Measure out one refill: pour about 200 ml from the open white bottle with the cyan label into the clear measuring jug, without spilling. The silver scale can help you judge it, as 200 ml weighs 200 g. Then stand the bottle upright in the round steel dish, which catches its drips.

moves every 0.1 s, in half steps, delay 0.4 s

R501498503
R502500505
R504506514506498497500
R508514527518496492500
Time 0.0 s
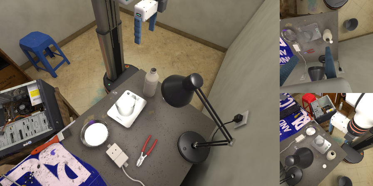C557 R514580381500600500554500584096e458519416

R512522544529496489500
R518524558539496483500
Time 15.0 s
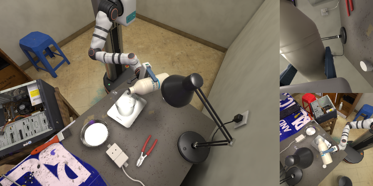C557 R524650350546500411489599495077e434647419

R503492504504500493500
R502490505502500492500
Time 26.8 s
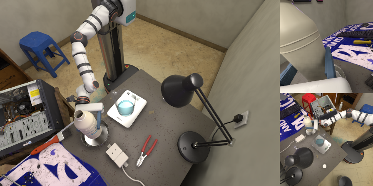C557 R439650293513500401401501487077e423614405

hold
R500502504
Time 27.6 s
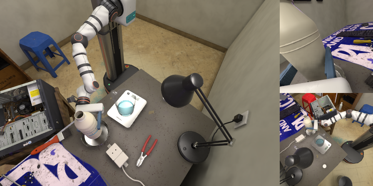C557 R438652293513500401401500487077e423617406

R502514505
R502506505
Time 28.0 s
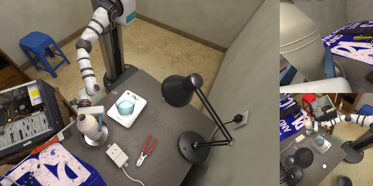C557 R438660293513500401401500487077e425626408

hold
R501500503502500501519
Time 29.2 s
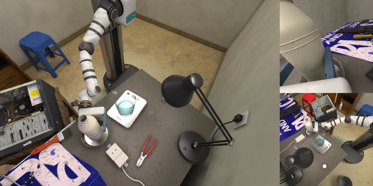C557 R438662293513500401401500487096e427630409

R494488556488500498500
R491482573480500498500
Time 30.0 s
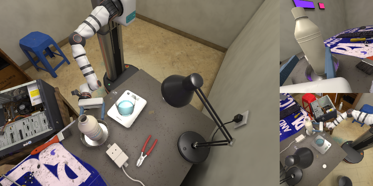C557 R434659310513485402401501486096e418615409

hold
hold
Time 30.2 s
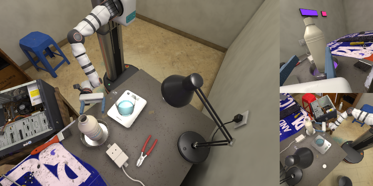C557 R434656317513475404401500487096e418613408

hold
hold
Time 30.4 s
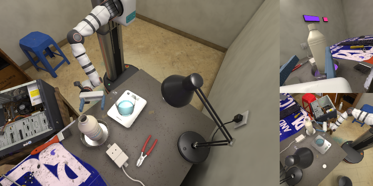C557 R433654320513468406401500487096e417614409

hold
hold
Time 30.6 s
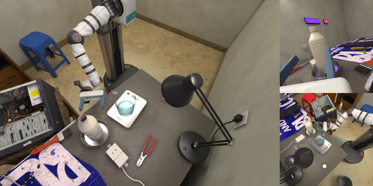C557 R433653320512466407401501487096e417615410

hold
hold
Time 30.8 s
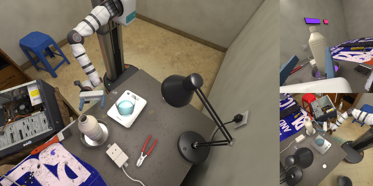C557 R433653320512466407401501487096e417615410

hold
hold
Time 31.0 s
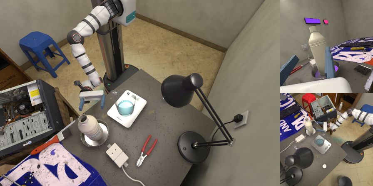C557 R433653320512466407401501487096e417615410

hold
hold
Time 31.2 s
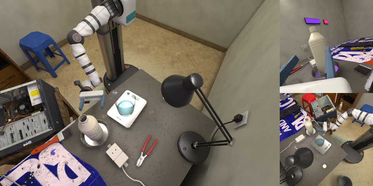C557 R433653320512466407401501487096e417615410

hold
hold
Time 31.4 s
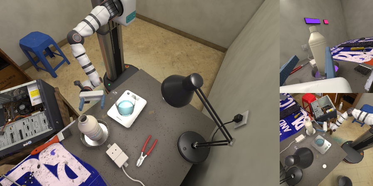C557 R433653320512466407401501487096e417615410

hold
hold
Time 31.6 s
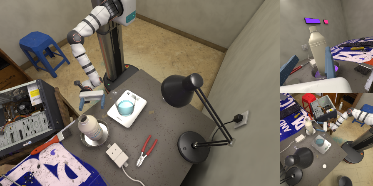C557 R433653320512466407401501487096e417615410

hold
hold
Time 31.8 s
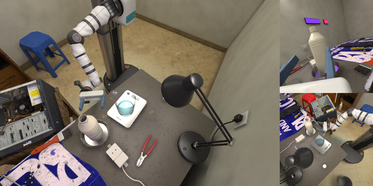C557 R433653320512466407401501487096e417615410

done
